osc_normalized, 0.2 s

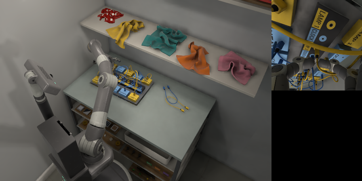R 585 430 78, 30 -32 -90, 81 58 7, 8, tips 0 -17 158, 30 115 165, 0 14 159, -30 114 165. Base. Camera -233 -691 1381, 46 48 -74, 73 -69 0

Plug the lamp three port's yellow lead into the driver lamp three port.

[-0.087, -0.052, 0.222, -0.108, -0.084, 0.170, 0.70, 0.000, -0.007, -0.003, 0.000, 0.029, -0.024, 0.000, 0.019, 0.000, 0.000, 0.023, -0.017, 0.000, 0.000, 0.000]
